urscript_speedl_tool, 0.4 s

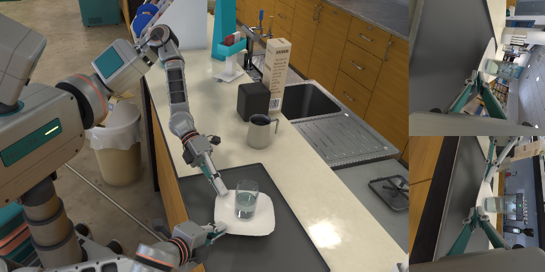R 48 744 603, 57 44 70, 24 -90 37, 4. L 59 746 747, 50 44 -75, 20 -90 -40, 3. Camera 785, 0 59 81, 100 -1 0

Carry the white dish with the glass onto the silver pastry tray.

speedl(in_tool([-0.011, -0.023, 0.003, 0.02, 0.02, 0.02]), a=5) # right
rq_move(255) # right
speedl(in_tool([-0.005, -0.016, 0.022, 0.01, -0.01, -0.03]), a=5) # left
rq_move(255) # left
